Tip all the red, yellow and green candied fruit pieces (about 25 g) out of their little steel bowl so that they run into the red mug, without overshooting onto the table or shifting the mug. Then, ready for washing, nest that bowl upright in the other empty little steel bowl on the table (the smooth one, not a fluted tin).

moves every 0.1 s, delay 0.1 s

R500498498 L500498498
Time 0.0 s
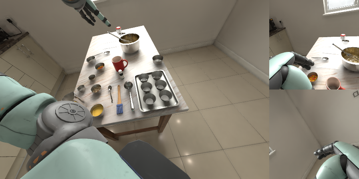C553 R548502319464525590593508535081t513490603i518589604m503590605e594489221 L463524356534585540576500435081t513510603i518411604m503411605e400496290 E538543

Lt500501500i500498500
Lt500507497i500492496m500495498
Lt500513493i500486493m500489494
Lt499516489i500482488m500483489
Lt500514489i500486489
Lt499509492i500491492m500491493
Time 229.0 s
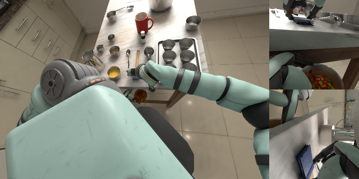C566 R481607324507579561401500512020t511516605i513560605m505538552e564561260 L482633296579559486484498401076t512507604i518418605m503421606e391569247 E552560

E496481
Lt500481503i500514501 E489453
Rm500500499 E482426
E480414
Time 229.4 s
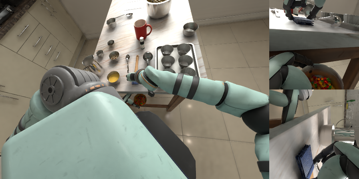C563 R480608322506579561401500510020t512517605i513560605m505538553e563562259 L481633295580559488486498401076t512507604i518418605m503421606e391569243 E551556

E482424
E489452
hold
hold
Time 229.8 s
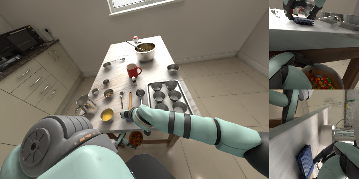C545 R472612314501579561400500502020t512517605i513560605m505538552e560566259 L476637287580559494494498400076t512507604i518418605m503421606e390573229 E546536

hold
hold
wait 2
Rt501507499i501493499 Lt502481503i499514501
Rt500502500i500498500
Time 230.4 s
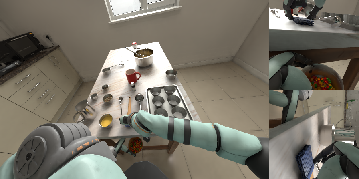C544 R472612314501579561400500502020t512517605i513560605m505538552e560566259 L476638287580559495495498400076t512507604i518418605m503421606e390574228 E546536

Rt500499500i500501500
Rt500499500i500502500
Rt500498500i500502500
Rt500498500i500503500
Rt500494500i500507500m500499502
Rt501495500i501508500m500499505
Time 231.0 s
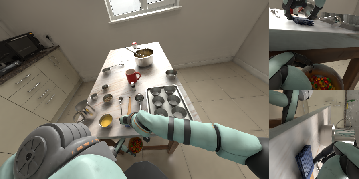C544 R472612314501579561400500502024t511514605i512563605m505538552e560566259 L476638287580559495495498400076t513507604i518418605m503421606e390574228 E546536

Ri501507500m500498506
Ri501505500m500499506
R500498499t501500500m500500505
R500495499i500502500
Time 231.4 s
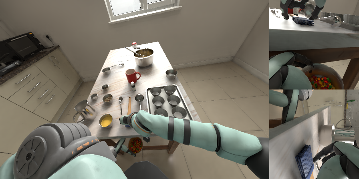C544 R472612314501579561400500502031t512509605i513571605m505536559e560566259 L476638287580559495495498400076t513507604i518418605m503421606e390574228 E546536

R501489499i500499500m500501502
R502482498t501506499i500494500e503486502
R504475498t500500499i499497500e506476503
R511465496501502500500t500505500i500494500e512472502
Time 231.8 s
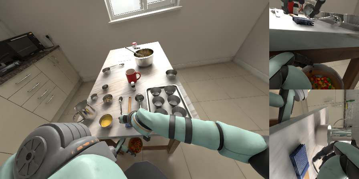C544 R473607314501579561400500502028t513512604i513569605m505537562e562560260 L476638287580559495495498400076t513507604i518418605m503421606e390574228 E546536

R518459494500504500500t500497500i500501500e519473498
R527460492500508500500i500501500e523475494
R534464490500513500500e526477491
R538470488500514500500e529480487
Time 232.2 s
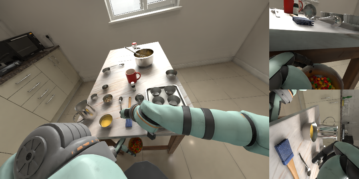C544 R480592312505579561400500509029t513511604i513568605m505537562e569551258 L476638287581559495495498400076t513507604i518418605m503421606e390574228 E546536

R541474487500513500500e531491484
R544477486500511500500e532503480
R546481486499510500500e533502477
R547483486500509499500
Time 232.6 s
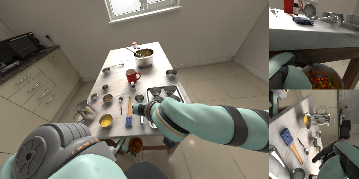C544 R499580307516579559404499527031t513510604i513569605m505537562e583547251 L476638287581559495495498400076t513507604i518418605m503421606e390574228 E546536

R547485485500509499500
R547486485499508500500
R547487485499508500500e530492465
R548489484500507499500e528491462
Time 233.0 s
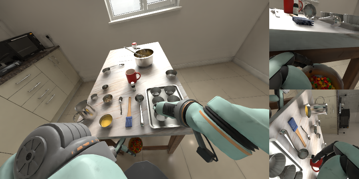C544 R522573300524579556409499541031t513510604i513569605m505537562e600544234 L476638287581559495495498400076t513507604i518418605m503421606e390574228 E546536

R548490484500507499500e526494459
R548490485499507500500e524497456
R548490485499506500500e520496454
R548492484500506499500e517497453
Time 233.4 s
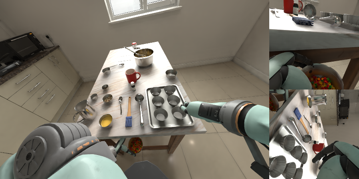C544 R543569293530579554413499550031t513510604i513569605m505537562e611542215 L476638287580559495495498400076t513507604i518418605m503421606e390574228 E546536

R548493484500506499500e514497452
R547493485499505500500
R544493486499504500500
R535494488500504499500
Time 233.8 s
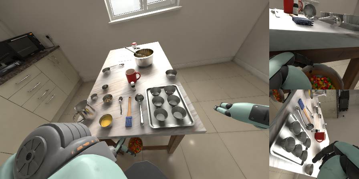C544 R564566287534579551417499556031t513510604i513569605m505537562e615541195 L475638287580559495495498400076t513507604i518418605m503421606e390574228 E546536

R525496491500503499500
R512497495
hold
hold
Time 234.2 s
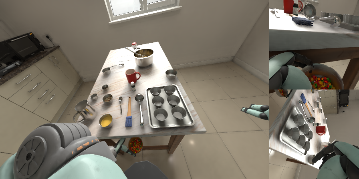C544 R574565283536579550419500559031t513510604i513569605m505537562e615540189 L475638287580559495495498400076t513507604i518418605m503421606e390574228 E546536

R499499500
hold
hold
R499499500
hold
